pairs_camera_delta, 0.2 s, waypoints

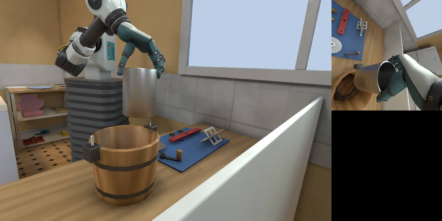R -71 -109 537, 5 99 -9, 96 -2 29, 95, tips 11 -15 121, 21 96 125, 3 95 125, -13 90 123, -28 93 108. Base. Camera 366, 4 -97 -23

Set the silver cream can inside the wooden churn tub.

position x=-29 y=+45 z=-28 rotation rx=-0.9 ry=+3.0 rz=+0.3 grip=-15 thumb thumb_x=-3 thumb_y=+14 thumb_z=+3 index index_x=-1 index_y=-10 index_z=+1 middle middle_x=+0 middle_y=-9 middle_z=+0 ring ring_x=+1 ring_y=-9 ring_z=+0 little little_x=+0 little_y=+1 little_z=+0 | base forward=+0 left=+0 turn_left=+0.0
